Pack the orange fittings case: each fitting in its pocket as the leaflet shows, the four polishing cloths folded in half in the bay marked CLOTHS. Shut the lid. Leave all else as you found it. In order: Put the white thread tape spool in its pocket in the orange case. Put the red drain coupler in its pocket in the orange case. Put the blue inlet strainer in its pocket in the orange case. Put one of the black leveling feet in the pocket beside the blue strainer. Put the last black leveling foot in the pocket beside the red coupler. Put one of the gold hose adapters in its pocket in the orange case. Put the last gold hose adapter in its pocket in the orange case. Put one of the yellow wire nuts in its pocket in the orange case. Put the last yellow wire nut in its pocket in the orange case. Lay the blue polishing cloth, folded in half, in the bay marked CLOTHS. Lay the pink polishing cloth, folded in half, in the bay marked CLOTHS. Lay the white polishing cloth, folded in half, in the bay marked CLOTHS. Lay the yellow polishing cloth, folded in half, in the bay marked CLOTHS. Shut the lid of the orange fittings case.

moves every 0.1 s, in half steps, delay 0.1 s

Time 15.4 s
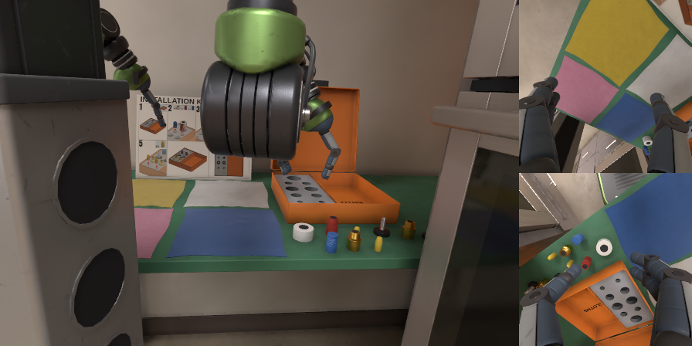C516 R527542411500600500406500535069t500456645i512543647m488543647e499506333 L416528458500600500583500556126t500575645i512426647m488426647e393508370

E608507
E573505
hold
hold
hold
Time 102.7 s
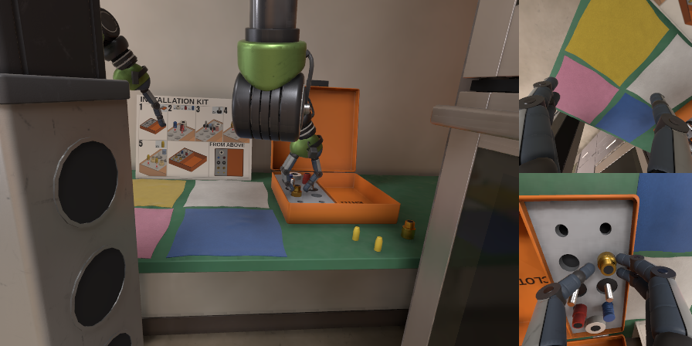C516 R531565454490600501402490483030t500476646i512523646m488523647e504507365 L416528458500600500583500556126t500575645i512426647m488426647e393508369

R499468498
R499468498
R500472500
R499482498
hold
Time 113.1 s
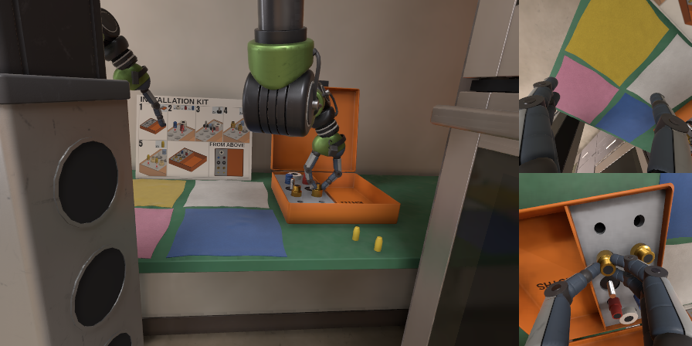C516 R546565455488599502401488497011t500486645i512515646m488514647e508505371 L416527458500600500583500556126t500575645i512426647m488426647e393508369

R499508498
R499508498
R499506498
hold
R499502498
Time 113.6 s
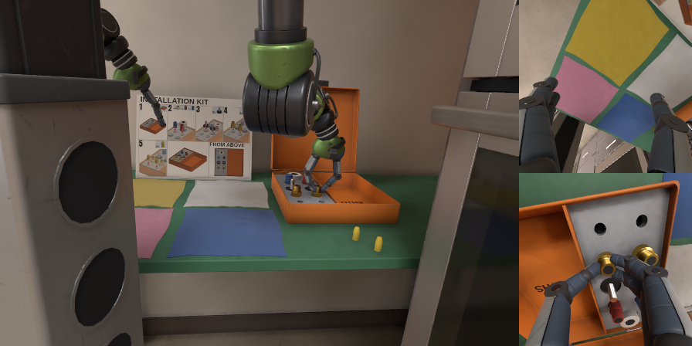C516 R546566455488599502401488497011t500486645i512515646m488514647e508505371 L416527458500600500583500556126t500575645i512426647m488426647e393508369

hold
hold
R499498498
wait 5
Rt500506498i500494497m500494498
Rt500501500i500499500m500499500
Rt500499500i500501500m500501500
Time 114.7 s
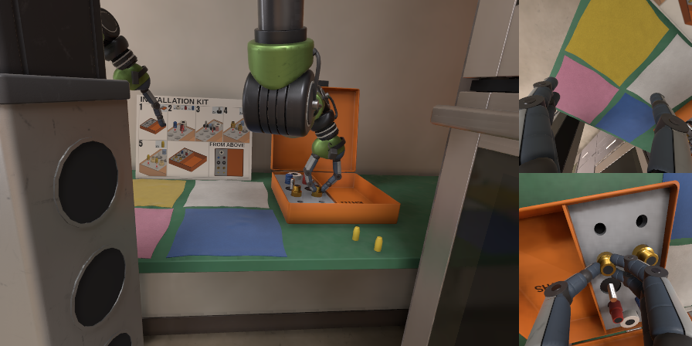C516 R546566455488599502401488497013t500485646i512516646m488515647e508505371 L416527458500600500583500556126t500575645i512426647m488426647e393508369

Rt500497500i500502500m500503500
Rt500496500i500503500m500504500
Rt500493500i500506500m500506500
Rt500492500i500508500m500507500
Rt500495500i500504500m500504500
hold
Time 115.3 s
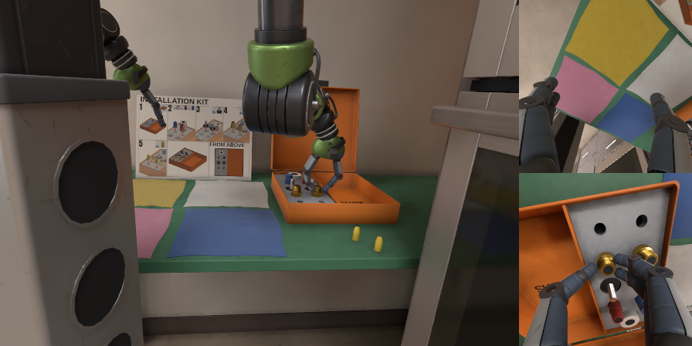C516 R546566455488599502401488497028t500477646i512523647m488522647e508505371 L416528458500600500583500556126t500575645i512426647m488426647e393508369

hold
R499496498
R499488498
R499478498
R499470498
R499468498
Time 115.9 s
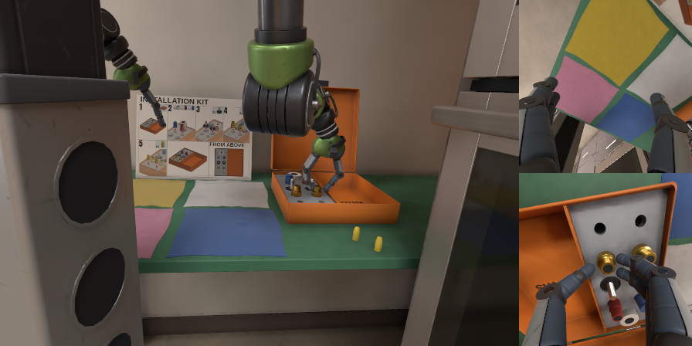C516 R546564455488599502401488497029t500476646i512523647m488523647e508505371 L416527458500600500583500556126t500575645i512426647m488426647e393508369

R499468498
R499472498
hold
hold
hold
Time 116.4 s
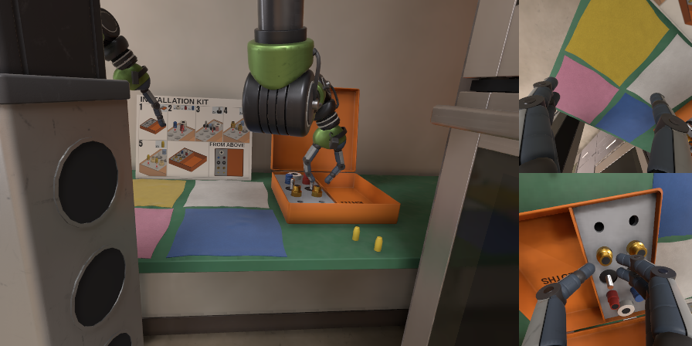C516 R546559455488599502401488497029t500476646i512523647m488523647e508505371 L416527458500600500583500556126t500575645i512426647m488426647e393508369

R504488482497502497500t500502500i500498500m500498500
R511480464495504493500t500504499m500497499
R519476445495506491500t500501500m500499500
R525482432497506491500
R532490421498506494500t500499500
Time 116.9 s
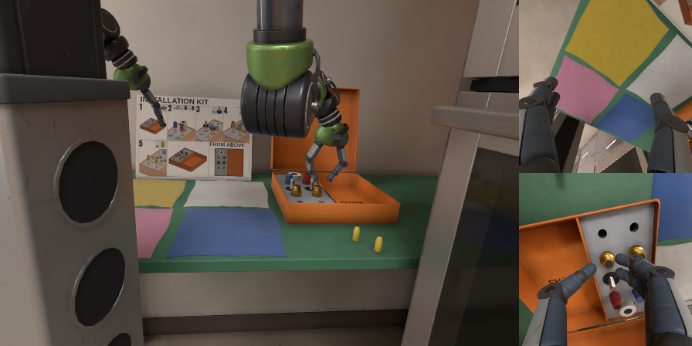C516 R548556449492600500400492499025t500478645i512522647m488521647e507506366 L416528458500600500583500556126t500575645i512426647m488426647e393508369

R537500411499506496500
R541508403499506498500
R540514402499508498500
R539518404
R534522410500506500500
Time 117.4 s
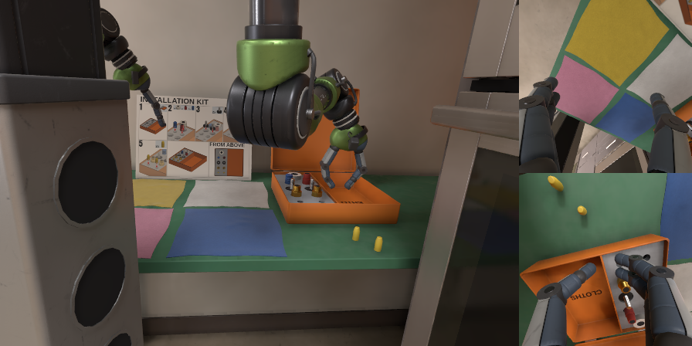C516 R556557431494600500400494504026t500478645i512521647m488521647e503508353 L416527457500600500583500556126t500575645i512426647m488426647e393508370

R530528422498506501500
R523536433498506501500
R520544447
R513548459500504500500
R509546476
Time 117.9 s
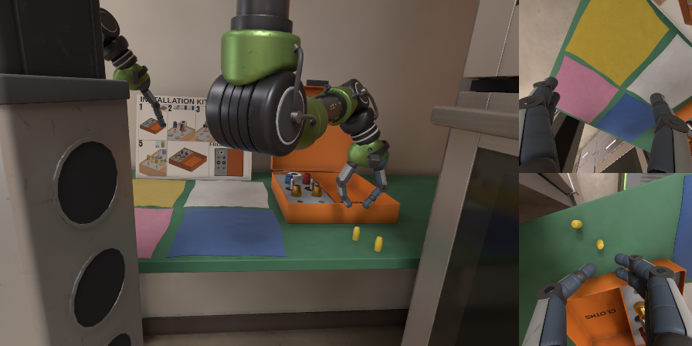C516 R562564416493600500401493508026t500478645i512521647m488521647e499508346 L416527458500600500583500556126t500575645i512426647m488426647e393508370

R504542488
R500544494500500500500
R499546498
R499546498
R499540498
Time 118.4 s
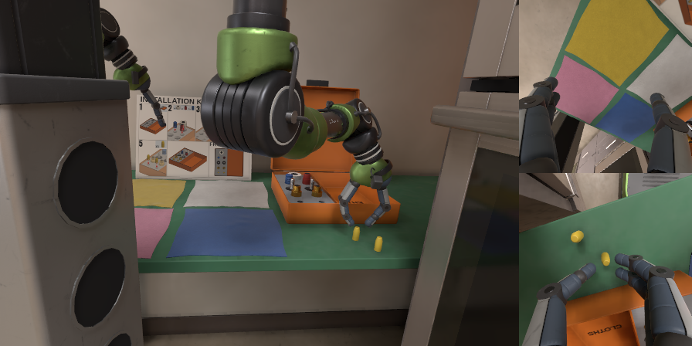C516 R563574414493600500401493509026t500478645i512521647m488521647e498508346 L416527458500600500583500556126t500575645i512426647m488426647e393508370

R499526498
hold
hold
hold
Rt500504500i500496500m500495500
R500498500502500499500t500505500i500495500m500494500
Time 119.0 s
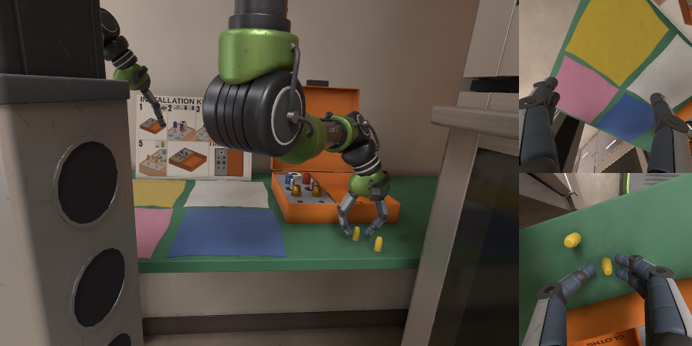C516 R563579414493600500401493509026t500478645i512521647m488521647e499508346 L416527458500600500583500556126t500575645i512426647m488426647e393508370

Rt500505500i500495500m500494500
Rt500505500i500495500m500494500
Rt500505500i500495500m500494500
Rt500505500i500495500m500494500
Rt500505500i500495500m500494500
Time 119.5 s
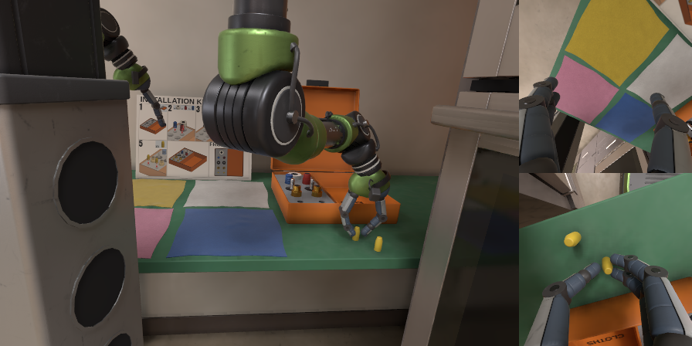C516 R563578414493600501401493509010t500486645i512514647m488512647e499508346 L416527458500600500583500556126t500575645i512426647m488426647e393508370

Rt500505500i500495500m500494500
Rt500501499i500499499m500498499
Rt500504497i500497498m500496497
Rt500508496i500495497m500494496
hold
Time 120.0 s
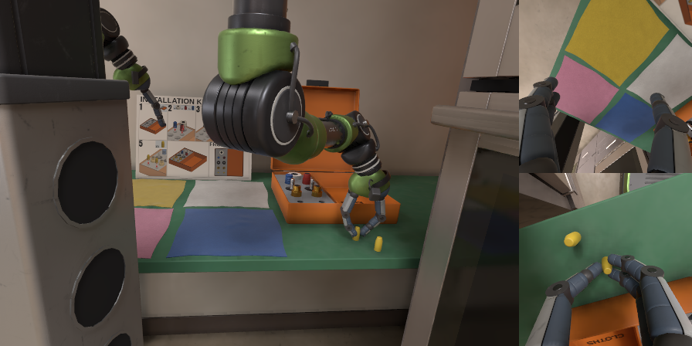C516 R563578414493600501401493509005t500488645i512511646m488509647e499508346 L416528458500600500583500556126t500575645i512426647m488426647e393508370

Rt500507498m500495498
R499490498i500494498
R499474498t500505498
R499454498
R497438499
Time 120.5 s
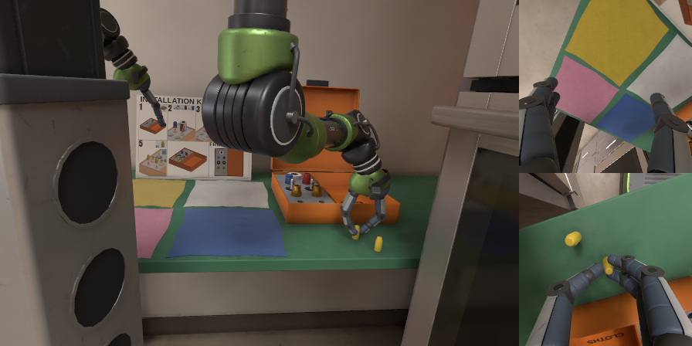C516 R563576414493600501401493509003t500490645i512511646m488508646e498508346 L416527458500600500583500556126t500575645i512426647m488426647e393508370

R496426499
R489416506500498500500t500504498i500495498m500497499
R480416515500496500500t500503499m500498500
R466424529500492500500i500496499m500499500
R450442540500488500500
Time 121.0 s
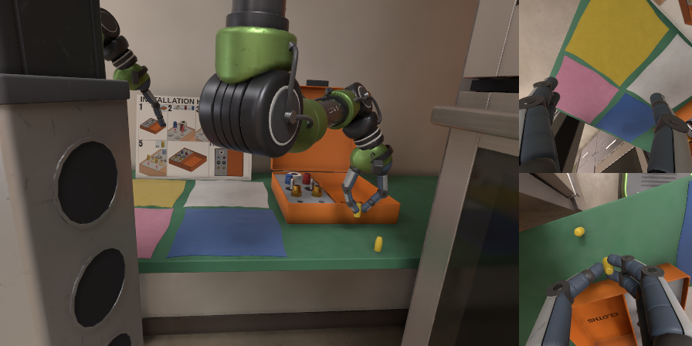C516 R561560416493600501401493508002t500490644i512511646m488507646e498508345 L416527457500600500583500556126t500575645i512426647m488426647e393508370

R437466551500482500500m500498499
R430486560500478500500
R424496567501474502500
R420498568501474502500
R423500565501476502500t500504498i500495498m500498499
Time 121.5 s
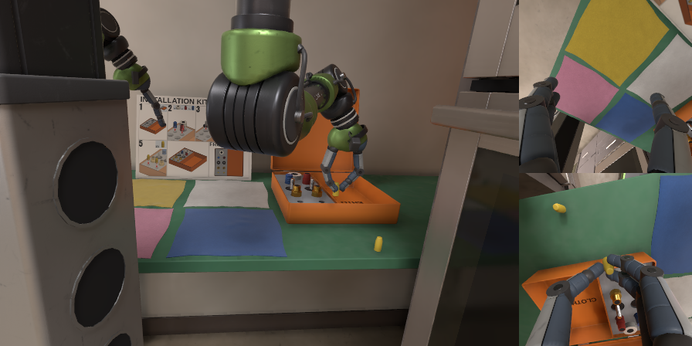C516 R547555428494600500400494493002t500490644i512511646m488507646e500508348 L416527458500600500583500556126t500575645i512426647m488426647e393508370

R429504558501480502500t500505498m500497499
R441512550501484502500i500496498m500496498
R452522540501490502500t500503499i500497499m500497499
R464534529500494500500m500499499
R475536519500496500500m500499500
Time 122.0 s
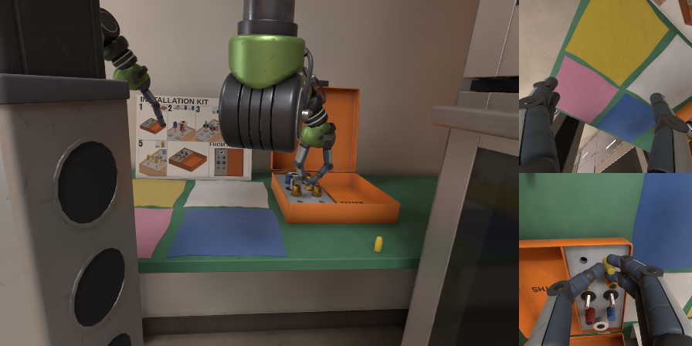C516 R534557439493600499402493481000t500491644i512510646m488505645e502508353 L416528458500600500583500556126t500575645i512426647m488426647e393508370

R484526510i500497499
hold
hold
hold
hold
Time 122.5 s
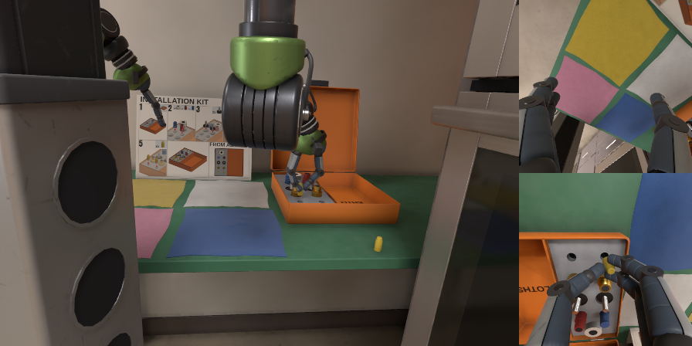C516 R531561441494600498402493479000t500491644i512511647m488505645e502508353 L416527458500600500583500556126t500575645i512426647m488426647e393508369

hold
Ri500494498
Rt500503499
hold
hold
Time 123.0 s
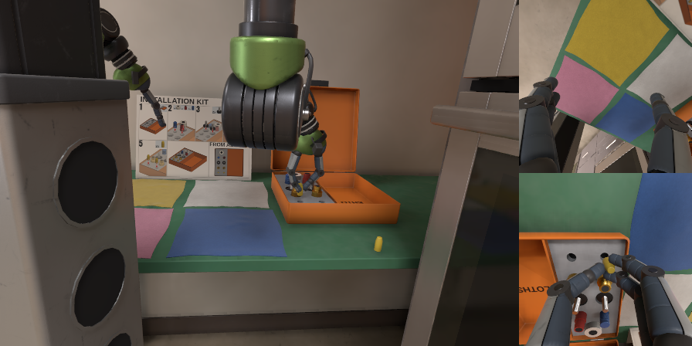C516 R531561441493600499402493479000t500491644i512513647m488503644e502508353 L416528458500600500583500556126t500575645i512426647m488426647e393508370

R503502501497500503500i500493497
R507506502494500506500t500504499m500500501
R508508504491500510500m500500501
R507510502493500509500m500500499
R505512502494500506500t500504498m500500499
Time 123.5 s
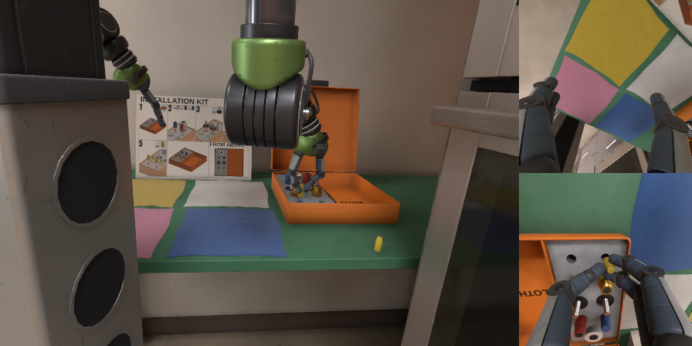C516 R532563442489599494403488480000t500491644i512513647m488503645e503508357 L416528458500600500583500556126t500575645i512426647m488426647e393508370

R502514499
R500510500
R499508498i500492497
R499506498
R499506498
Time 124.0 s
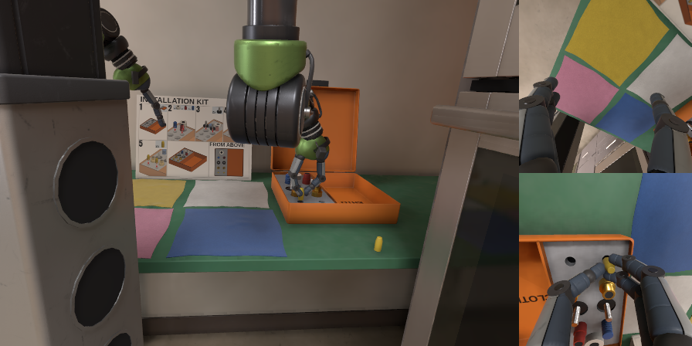C516 R533565442488599493403486480000t500491644i512513647m488503644e503508358 L416527457500600500583500556126t500575645i512426647m488426647e393508369

R499508498
R499508498
R499508498
R499506498
R499506498
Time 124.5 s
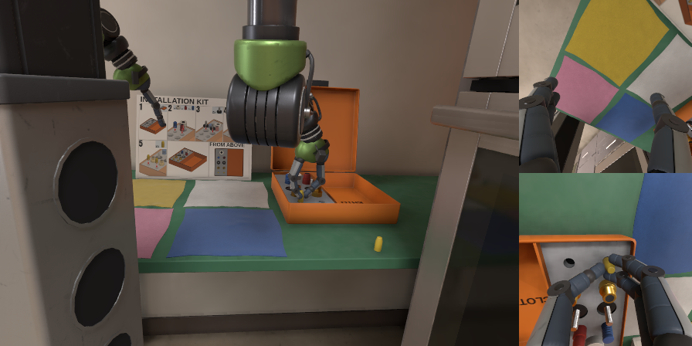C516 R533567442488599493403486480000t500491644i512513647m488503644e503508358 L416528458500600500583500556126t500575645i512426647m488426647e393508370

R499508498
R499508498
R499508498
R499506498
R499508498
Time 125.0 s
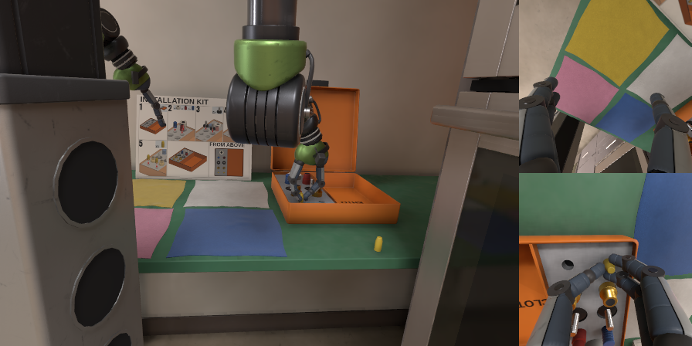C516 R533569442488599493403487480000t500491644i512513647m488503644e503508358 L416527458500600500583500556126t500575645i512426647m488426647e393508370

hold
hold
R499498498
hold
hold
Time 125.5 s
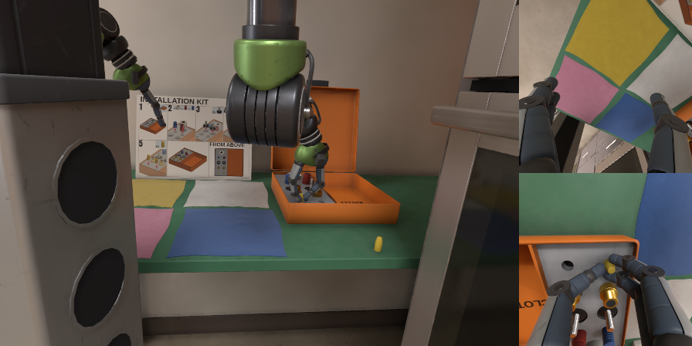C516 R533569442488599493403487480000t500492644i512513647m488503644e503508358 L416528458500600500583500556126t500575645i512426647m488426647e393508370

hold
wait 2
Rt500502499i500496498
Rt500501500i500499500
Rt500499500i500501500m500502500
Rt500497500i500502500m500503500
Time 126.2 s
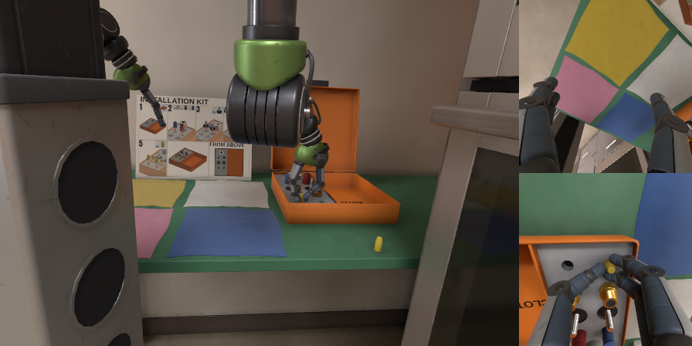C516 R533569442488599493403487480000t500491644i512515648m488503644e503508358 L416527458500600500583500556126t500575645i512426647m488426647e393508370

Rt500495500i500503499m500505500
Rt500491501i500505499m500513502
Rt500489501m500517503
Rt500489502i500502499m500518504
Rt500490502i500500498m500515503
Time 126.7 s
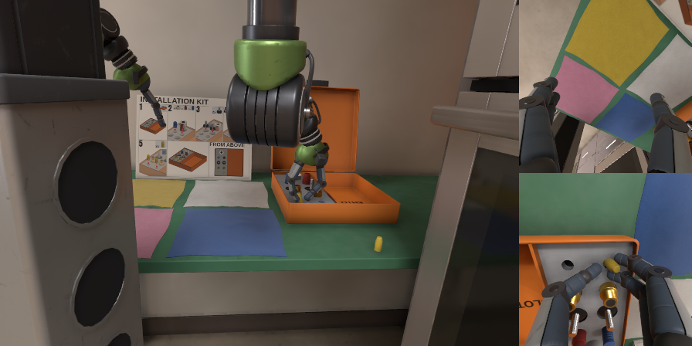C516 R533569442488599493403487480018t500483644i512521647m488515645e503508358 L416527458500600500583500556126t500575645i512426647m488426647e393508370

Rt500491502i500498499m500504501
R501498497t500492502i500498500m500498500
R501490497m500495500
R501480497
R499472498
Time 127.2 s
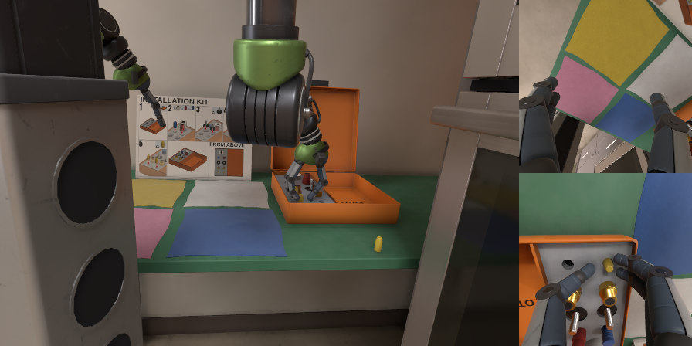C516 R533568442488599493403487480028t500475646i512519646m488520647e503508358 L416528458500600500583500556126t500575645i512426647m488426647e393508370

R499466498t500504500
R499468498t500506499
R499474498
Rt500503500
hold
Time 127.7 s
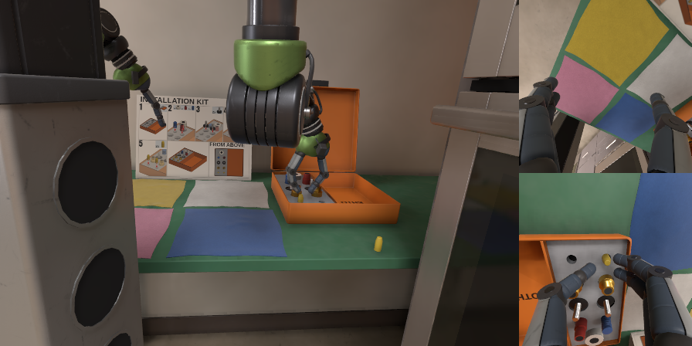C516 R533562442488599493403487480023t500479645i512519646m488519647e503508358 L416527457500600500583500556126t500575645i512426647m488426647e393508369

Rt500501500
hold
hold
R507488491503506497500t500498500i500502500m500502500
R516480486506514494500
R526472476509520490500
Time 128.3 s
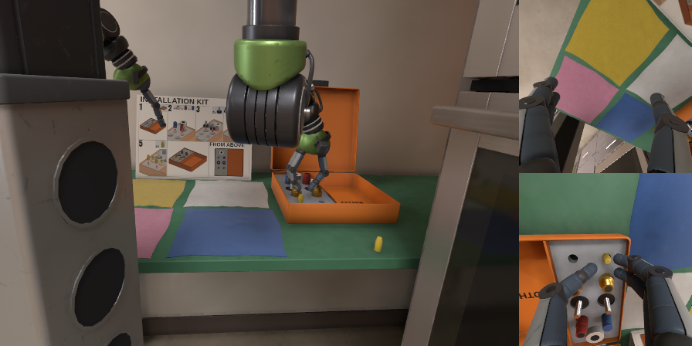C516 R534560441489599494402488483025t500478646i512520646m488520647e503508357 L416528458500600500583500556126t500575645i512426647m488426647e393508370

R532472470509524489500
R541478460506528492500
R548486454504530494500
R557496444501532497500
R562504434499532498500
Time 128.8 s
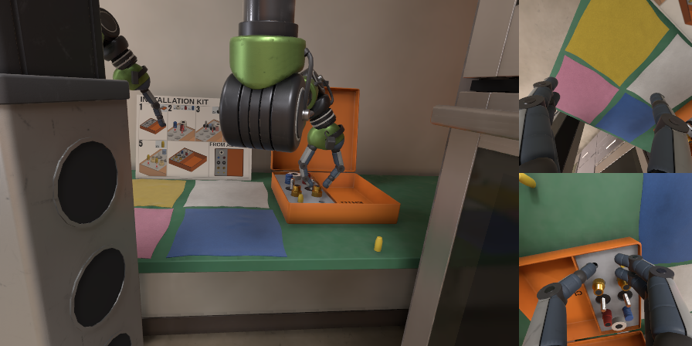C516 R543556433494600501400494502026t500478646i512521646m488521647e502508351 L416527458500600500583500556126t500575645i512426647m488426647e393508370

R569506425499534498500
R573510418499534498500
R574512415500532500500
R572516416500530500500
R568518421500526500500
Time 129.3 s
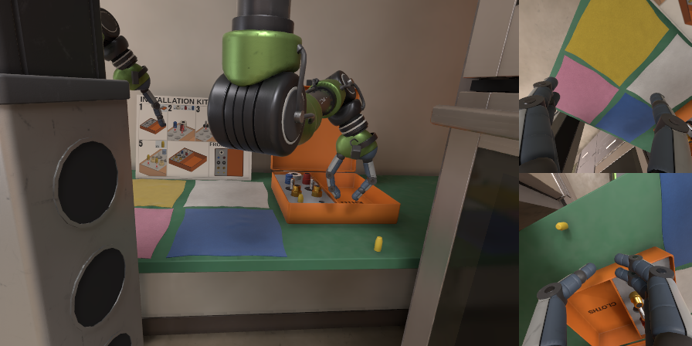C516 R558559417494600502404493526026t500478646i512521646m488521647e499508347 L416527457500600500583500556126t500575645i512426647m488426647e393508370

R562520430499522498500
R554526441499518498500
R546534450500516500500
R536542458500512500500
R529542467500508500500
